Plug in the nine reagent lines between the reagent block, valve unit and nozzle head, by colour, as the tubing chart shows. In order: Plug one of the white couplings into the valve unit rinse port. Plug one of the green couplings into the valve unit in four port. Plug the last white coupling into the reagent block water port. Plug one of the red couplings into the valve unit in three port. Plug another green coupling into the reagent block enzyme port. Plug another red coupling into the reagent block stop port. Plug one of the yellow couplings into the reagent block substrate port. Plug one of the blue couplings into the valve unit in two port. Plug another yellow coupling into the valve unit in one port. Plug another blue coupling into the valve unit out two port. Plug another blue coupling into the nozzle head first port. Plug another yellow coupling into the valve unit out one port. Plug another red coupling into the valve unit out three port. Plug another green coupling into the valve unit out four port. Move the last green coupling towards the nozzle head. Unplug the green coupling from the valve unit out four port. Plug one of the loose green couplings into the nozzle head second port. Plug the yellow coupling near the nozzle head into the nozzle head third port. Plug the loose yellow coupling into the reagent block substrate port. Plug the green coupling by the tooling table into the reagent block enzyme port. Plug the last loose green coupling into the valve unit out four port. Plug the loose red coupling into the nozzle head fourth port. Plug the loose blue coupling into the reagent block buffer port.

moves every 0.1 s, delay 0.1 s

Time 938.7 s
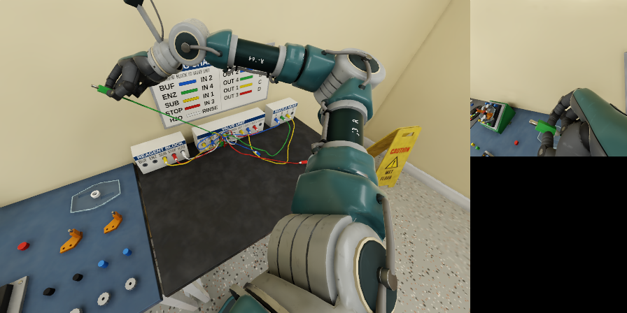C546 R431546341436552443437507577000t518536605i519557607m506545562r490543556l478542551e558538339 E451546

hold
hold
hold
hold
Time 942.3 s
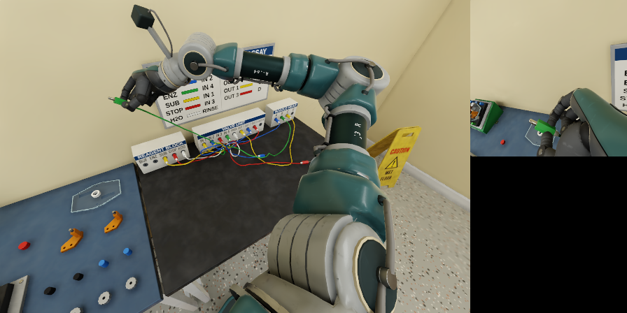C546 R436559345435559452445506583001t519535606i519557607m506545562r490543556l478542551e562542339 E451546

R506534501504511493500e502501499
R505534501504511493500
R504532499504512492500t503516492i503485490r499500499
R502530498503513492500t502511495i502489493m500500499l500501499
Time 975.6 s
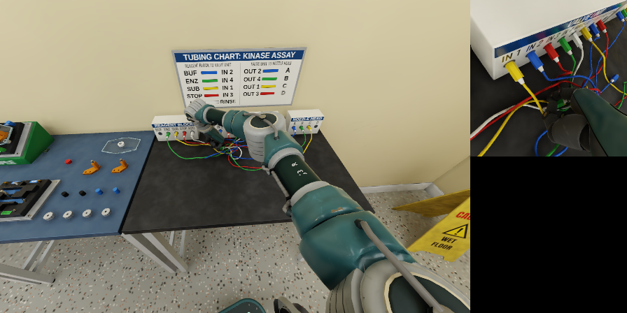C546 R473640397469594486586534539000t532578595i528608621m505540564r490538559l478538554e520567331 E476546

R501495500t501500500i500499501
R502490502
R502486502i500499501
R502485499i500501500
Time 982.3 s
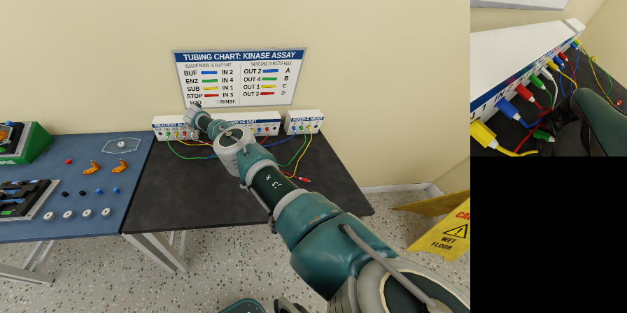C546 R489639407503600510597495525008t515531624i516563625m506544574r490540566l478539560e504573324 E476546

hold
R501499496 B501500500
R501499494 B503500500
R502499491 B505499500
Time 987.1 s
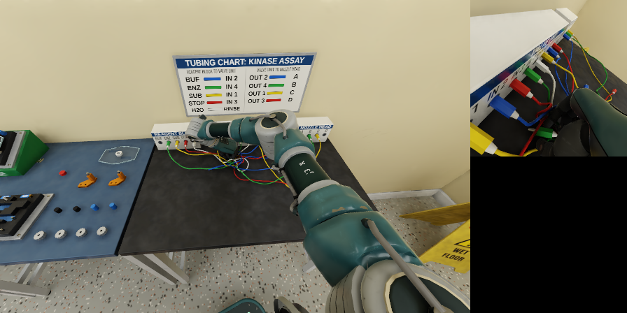C546 R495643389505599509599494514008t515530624i515564626m506544574r490540566l478539560e528567333 E476546

hold
R500501499
R500502499
R500503498i499500499
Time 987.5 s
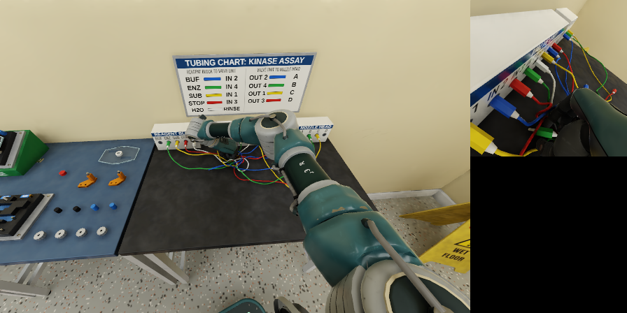C546 R495643389504599509599494514008t515530624i515564626m506544574r490540566l478539560e528567333 E476546

R500503498
Rm501500500
hold
R500500498
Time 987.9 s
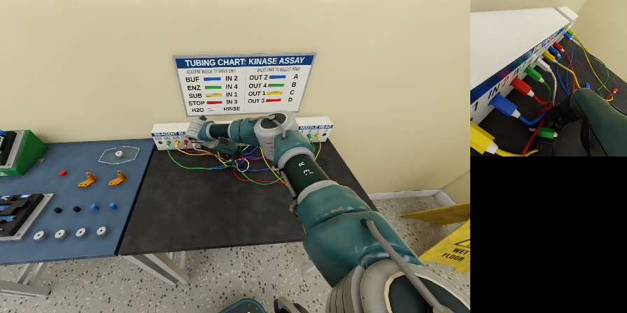C546 R495644389505599509599494514008t515531624i515563625m506544574r490540566l478539560e528568332 E476546

Rm500500501
hold
hold
hold
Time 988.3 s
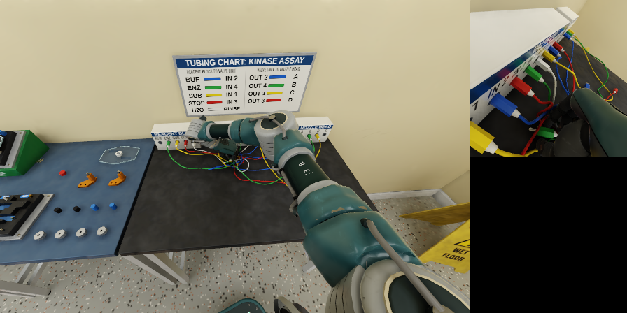C546 R495644389505599509599494514008t515531624i515563625m507544574r490540566l478539560e528567332 E476546

Rt500501500i500499500
Rt500504500i500496500
hold
Rt500504500i500501500
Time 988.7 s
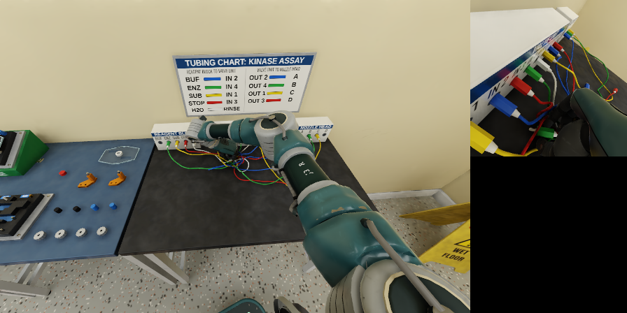C546 R495644389505599509599494514005t515533624i515562625m507544574r490540566l478539560e528567332 E476546

Rt500504500
Rt501511496i502487496m500500499r500500499l501500499
Rt503524489i505473489m500500497r500500497l501500497
Rt504534481i507463480
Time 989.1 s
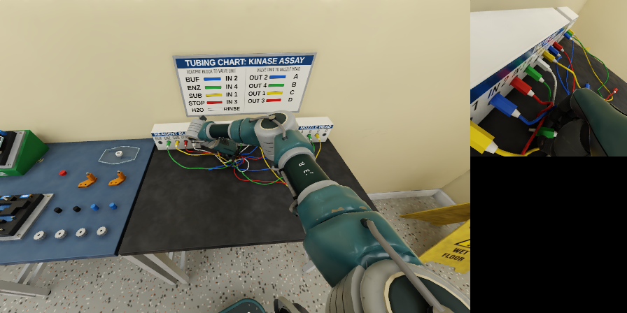C546 R495644389505599509599494514000t516537624i516560625m507544574r490540566l479539559e528568332 E476546

Ri507465481m500500497r500500497l501500497
Rt504533483m500500497r500500497l501500497
Rm500500497r500500497
Rt504533482i507464480m500500497r500500497l500500498
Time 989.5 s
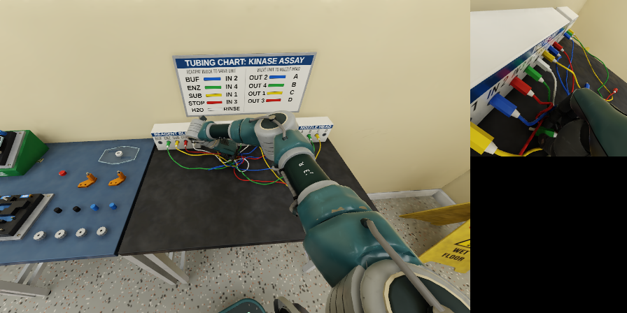C546 R495644389505599509599494514000t516538623i516559625m507544570r490540561l479539555e528568332 E476546

Rt504534482m500500497r500500497l500500498
hold
Rm500500497r500501498l500501498
hold
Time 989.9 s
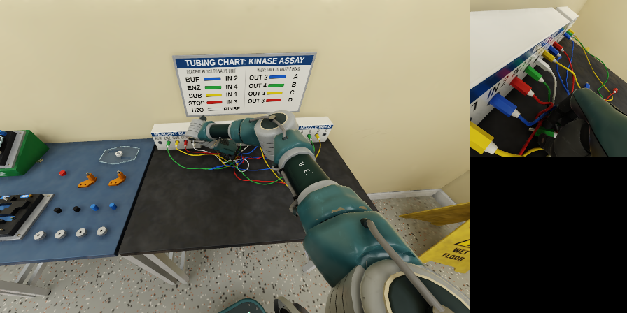C546 R495644389505599509599494514000t516538623i516559625m507544567r490540558l479539553e528568332 E476546

Rm500500497
Rm500501498r499501499l500501499
hold
hold
R500499498500498501500m500500499r500502499l500501499
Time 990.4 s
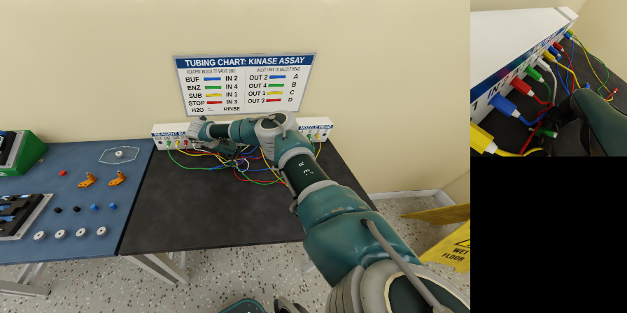C546 R495644389505599509599494514000t516538623i516559625m507545563r490541557l478541551e528568332 E476546

R499499496501494501500
R499498495502491501500
R499497495502489501500
R499497495501489502500
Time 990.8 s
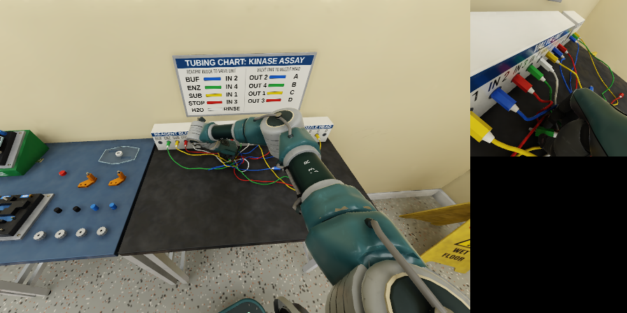C546 R495644388502599512596495526000t516538623i516559625m507545562r490543556l478542551e533565333 E476546

R499497495501489502500
R499497495501489501500
R498497496502489501500
R498496496502489502500
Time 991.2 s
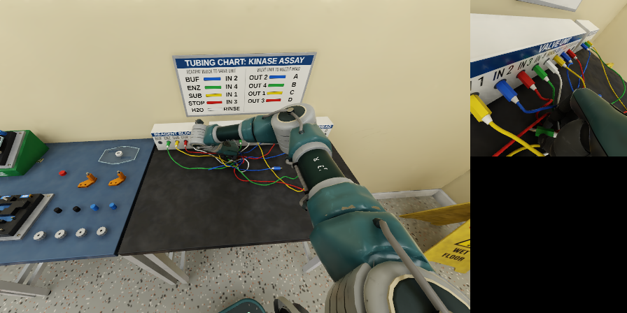C546 R494643387498599513591496541000t516538623i516559625m507545562r490543556l478542551e539563334 E476546

R498496496502488502500
R499496496501489502500
R499497496501489502500
R499496497502489503500
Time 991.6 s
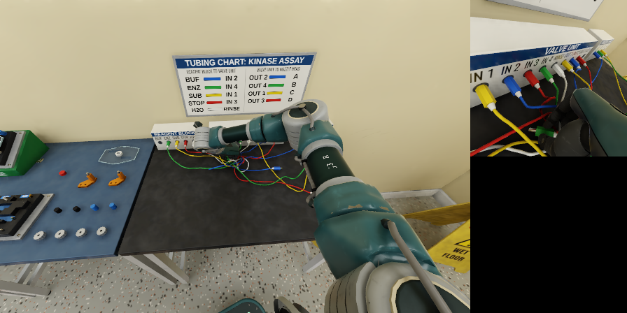C546 R494642386492599514583498556000t516538623i516559625m507545562r490543556l478542551e545560334 E476546

R499496497502488502500
R499496497501489502500
R499497496501489502500
R499496496502489503500
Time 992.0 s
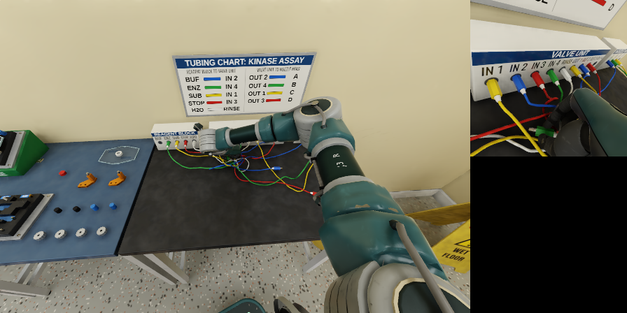C546 R493641385487598515572499569000t516538623i516559625m507545562r490543556l478542551e551559333 E476546

R499495497502489504500
R499494497502489504500
R499494497502489504500
R499494497502490505500
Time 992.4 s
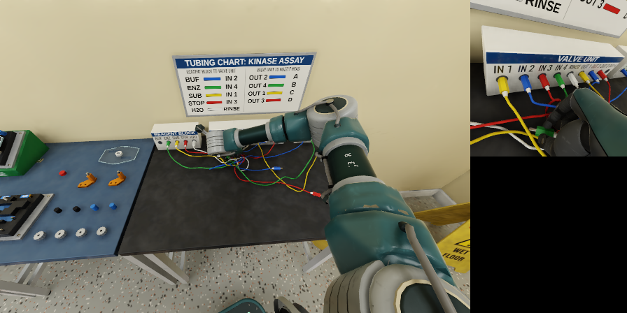C546 R492639385479597515560501580000t516538623i516559625m507545562r490543556l478542551e558557332 E476546

R499494498502490505500
R499494498502490505500
R499494498501490505500
R499494498501491504500
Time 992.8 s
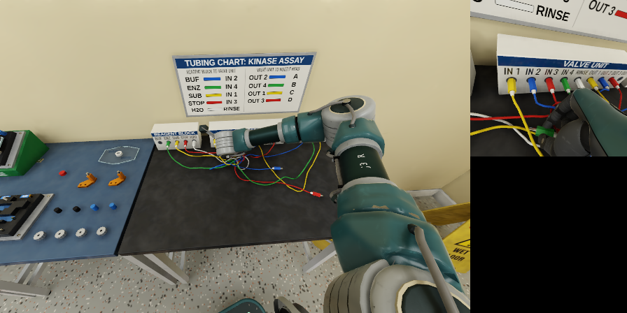C546 R492637384470595513548503588000t516538623i516559625m507545562r490543556l478542551e565556330 E476546

hold
hold
hold
hold
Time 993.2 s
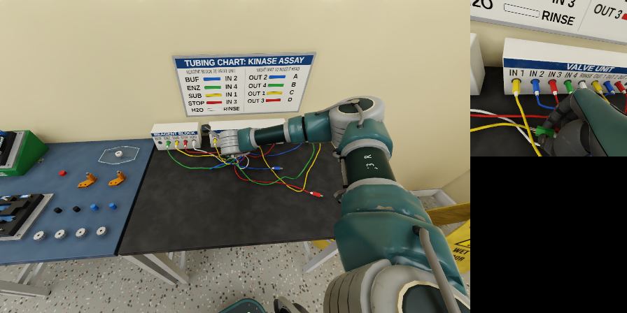C546 R491636384468594512544503590000t516538623i516559625m507545562r490543556l478542551e567556329 E476546

hold
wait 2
R500498498500499501500
R501495498501497502500
R501493499501495503500
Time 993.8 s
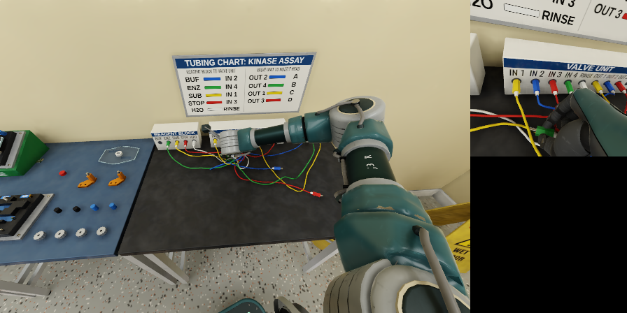C546 R492635384467594512543504590000t516538623i516559625m507545562r490543556l478542551e569556328 E476546

R502493499501495503500
R501494499501496503500
R502494499501496503500
R502494499501496503500
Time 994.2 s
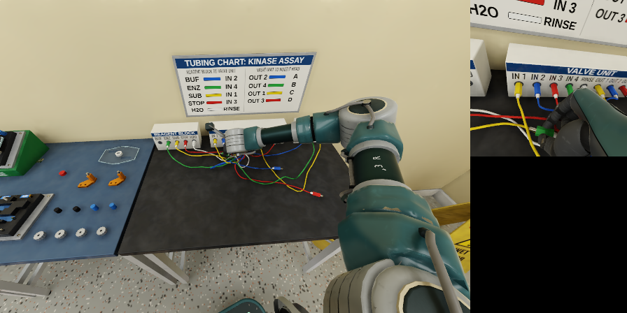C546 R492633384462592511536504593000t516538623i516559625m507545562r490543556l478542551e573556327 E476546

R502493499501496503500
R501493498501496503500
R501493499501495503500
R501494499500495503500
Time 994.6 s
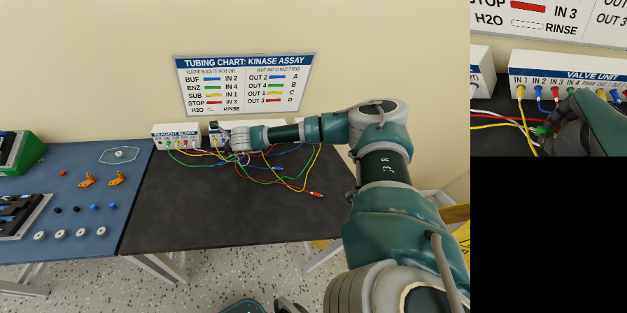C546 R493630384457590509530505595000t516538623i516559625m507545562r490543556l478542551e577555325 E476546

R500494499501495504500
R499494499501495505500
R499494499501495505500
R498494499501495505500
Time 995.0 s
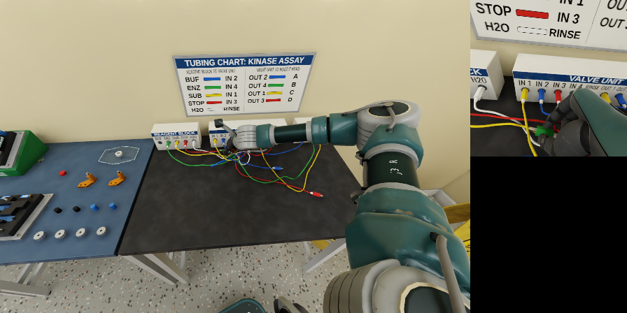C546 R492628384451587507523505597000t516538623i516559625m507545562r490543556l478542551e580555323 E476546

R498494499501495505500
R498494499501495505500
R498494499501495505500
R498494498501495505500
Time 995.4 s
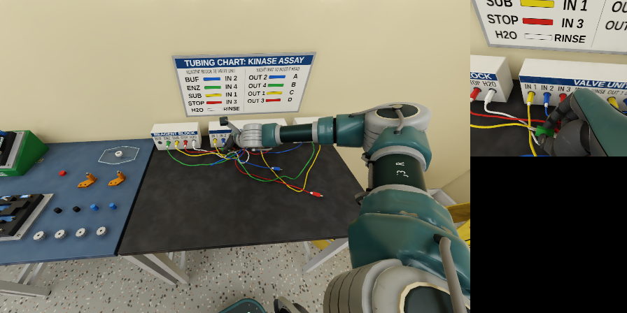C546 R491626384444583504515506599000t516538623i516559625m507545562r490543556l478542551e583556321 E476546

R498494498501495505500
R498494498501495505500
R497494498501495504500
R496494498500496504500
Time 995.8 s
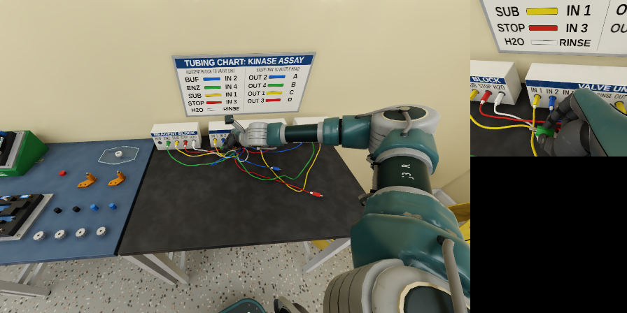C546 R491624384438579501508505600000t516538623i516559625m507545562r490543556l478542551e585556320 E476546

R495495498500497504500
R495495499500497504500
R495495498501497504500
R495494498501497504500
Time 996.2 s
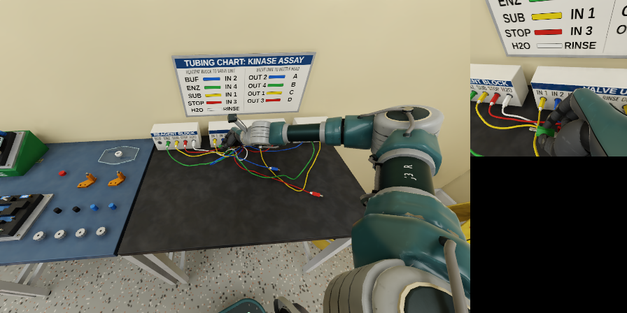C546 R489622384434575498503505600000t515538623i516559625m507545562r490543556l478542551e586556319 E476546

R495494497500497504500
R495494498500497504500
R495495498500497504500
R494495497500497504500
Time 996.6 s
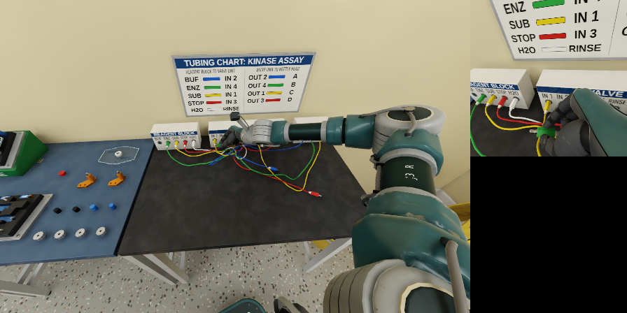C546 R488620384430571495498505600000t513538623i516559625m507545562r490543556l478542551e586555319 E476546

R494495497500497504500
R500500498500500500500
R501502498
hold
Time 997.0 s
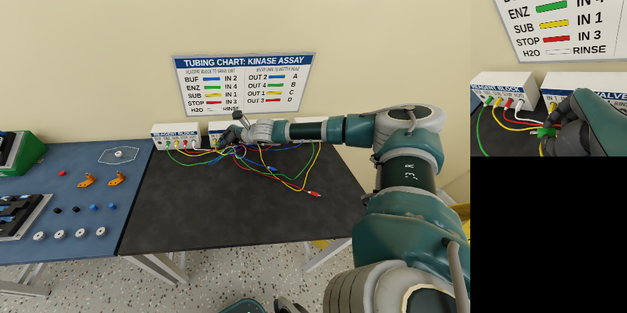C546 R487619384429570494496505600000t511539623i516559625m507545562r490543556l478542551e586555319 E476546

hold
hold
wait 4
R497499497500498502500
R496499497500496504500
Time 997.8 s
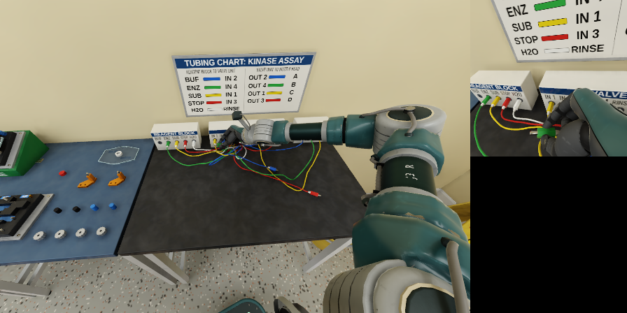C546 R487620384428570494496505600000t511539623i516559625m507545562r490543556l478542551e586555319 E476546

R496498497500496504500t510534482
R496497497500497503500
R496497497500498502500t508534482i507463479
hold
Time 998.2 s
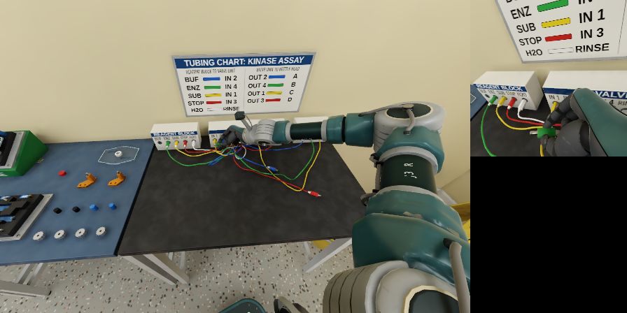C546 R486619384425566490491505599000t511539623i516559625m507545562r490543556l478542551e585553319 E476546

hold
hold
R497499497500498502500
R496498497500497503500
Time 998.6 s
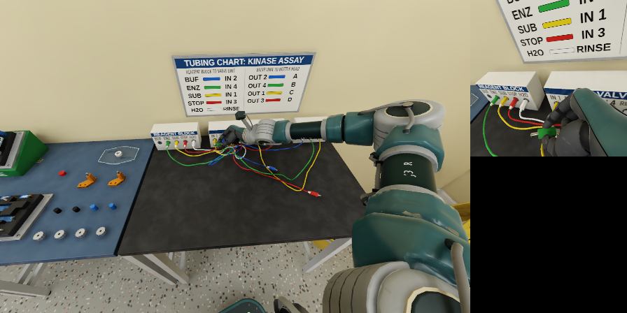C546 R486619384425565489490505599000t509539622i516559625m507545562r490543556l478542551e584552320 E476546

R495498497500497503500
R496498497500497503500
hold
R497498497500499501500
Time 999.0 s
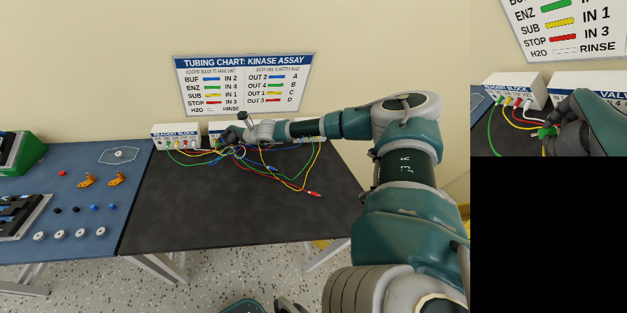C546 R486619384423562486486505599000t508540622i516559625m507545562r490543556l478542551e582548321 E476546

hold
hold
hold
R496499497500498501500
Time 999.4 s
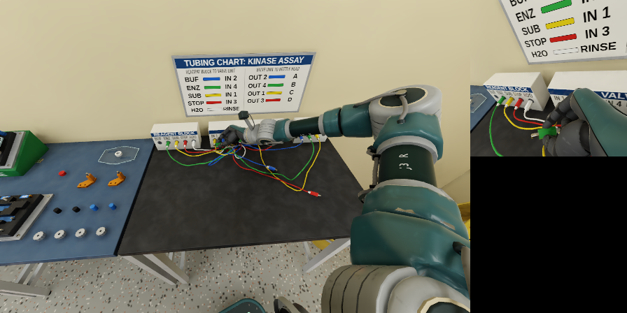C546 R486619384422561485486505599000t508540622i516559625m507545562r490543556l478542551e581547321 E476546

R496498497500497502500
R497498497500497503500
R497498497499497503500
R497498497500497502500
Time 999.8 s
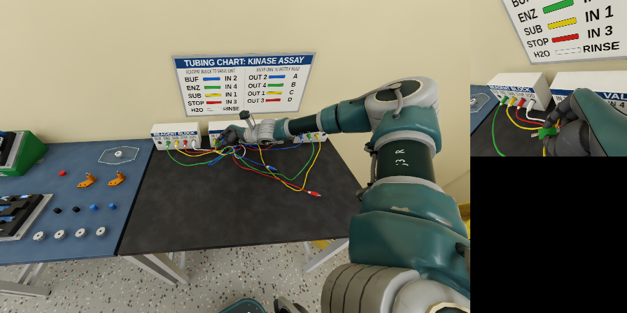C546 R485619384421559483482505598000t508540622i516559625m507545562r490543556l478542551e578543323 E476546

hold
hold
hold
R497499497500498500500
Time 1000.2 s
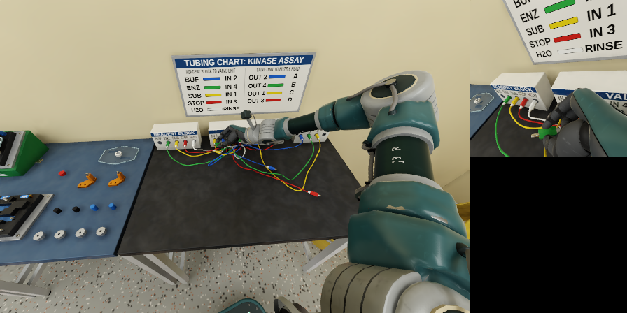C546 R485618384421558481480505598000t508540622i516559625m507545562r490543556l478542551e577542323 E476546

R497499497500497500500e493497503
R496498498500496500500e494499503
R497498497500496500500e496500502
hold
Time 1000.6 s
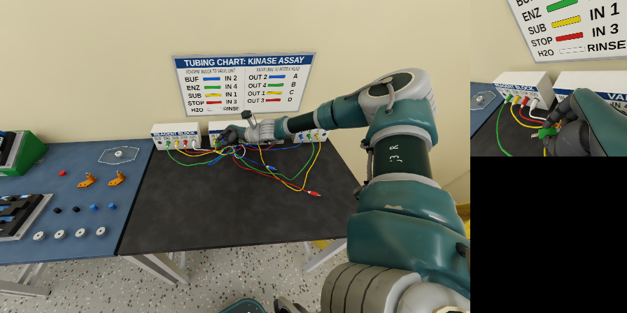C546 R485618384422558478476505597000t508540622i516559625m507545562r490543556l478542551e575542324 E476546

hold
hold
R497498498500498500500
R497498498500497500500e494500503
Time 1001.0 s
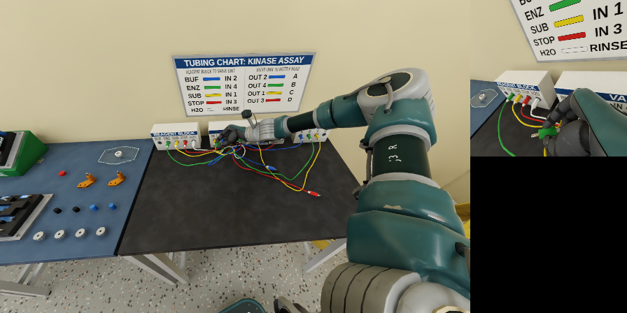C546 R485618383422558477475505597000t508540622i516559625m507545562r490543556l478542551e574541324 E476546

R497498498500496500500e497503502
R497499497500496500500e497503502
Re496501502
hold
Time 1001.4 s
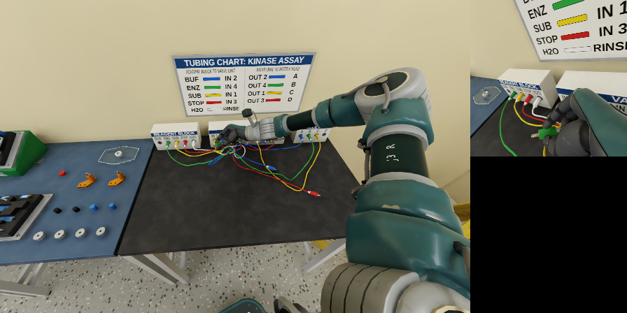C546 R485618383423558473470505595000t508540622i517559625m507545562r490543556l478542551e574541324 E476546

hold
hold
hold
R497498497500498500500
hold
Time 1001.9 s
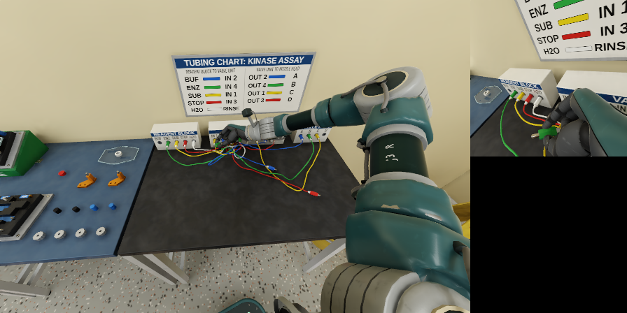C546 R485618383423558473470505595000t507540622i517559625m507545562r490543556l478542551e573541324 E476546

R496497498
R497497498500499501500
hold
hold
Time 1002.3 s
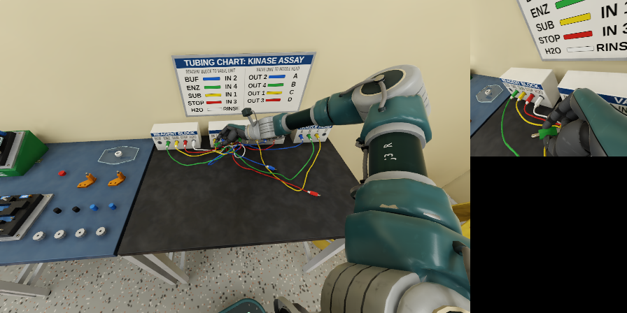C546 R485618383424558471468505595000t504540621i517557625m507545562r490543556l478542551e573541325 E476546

hold
hold
hold
hold
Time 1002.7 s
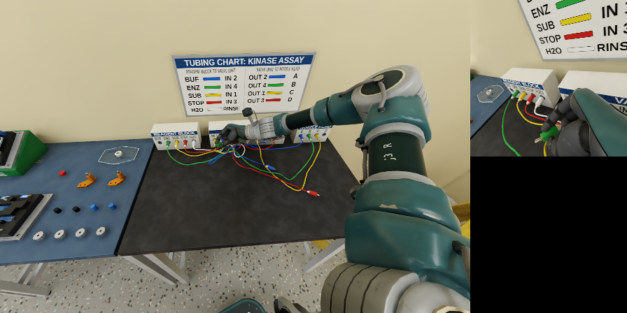C546 R485618383424558471468506595000t501541621i518554624m507545562r490543556l478542551e573541325 E476546

hold
hold
hold
R497498498t521530486i504477485
